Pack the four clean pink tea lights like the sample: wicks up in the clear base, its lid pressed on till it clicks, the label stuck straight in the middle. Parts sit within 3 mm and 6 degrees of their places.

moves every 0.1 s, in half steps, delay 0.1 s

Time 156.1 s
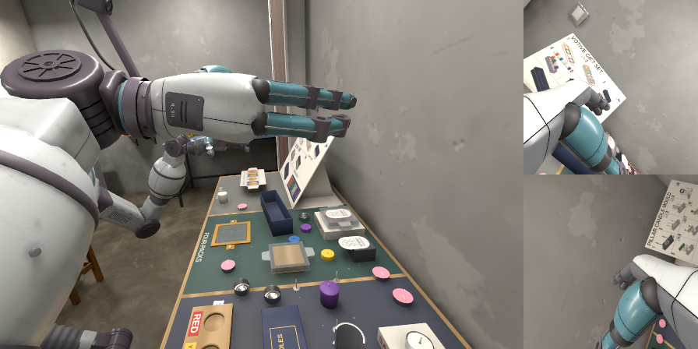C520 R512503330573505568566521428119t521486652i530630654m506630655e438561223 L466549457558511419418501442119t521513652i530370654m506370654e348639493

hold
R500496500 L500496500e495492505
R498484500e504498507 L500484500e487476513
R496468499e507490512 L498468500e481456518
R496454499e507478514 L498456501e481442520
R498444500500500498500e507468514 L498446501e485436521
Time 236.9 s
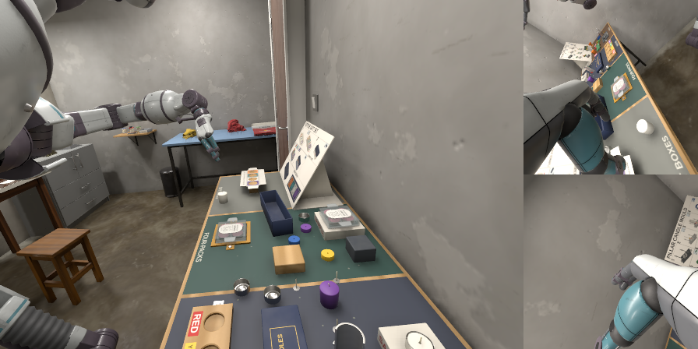C520 R512469330573505568566521428119t521486652i530630654m506630655e439535229 L448562485533594507479500598046t521488652i521397653m508446593e320518533

hold
hold
hold
hold
hold
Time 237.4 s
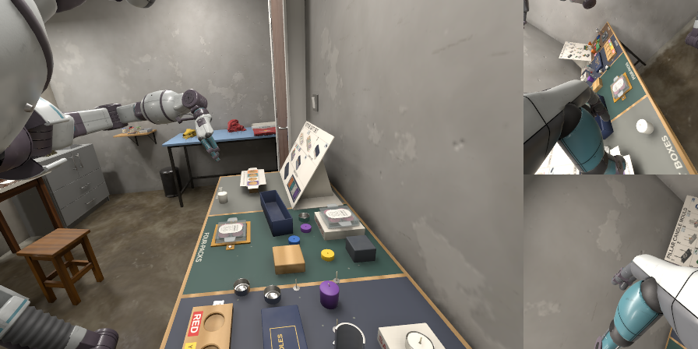C520 R512469330573505568566521428119t521486652i530630654m506630655e439535229 L448562485533594507479500598046t521488652i521397653m508446593e320518533

hold
hold
hold
hold
hold
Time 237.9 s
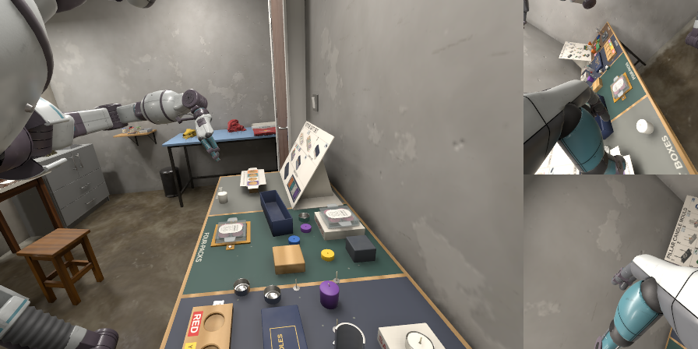C520 R512469330573505568566521428119t521486652i530630654m506630655e439535229 L448562485533594507479500598046t521488652i521397653m508446593e320518533

done
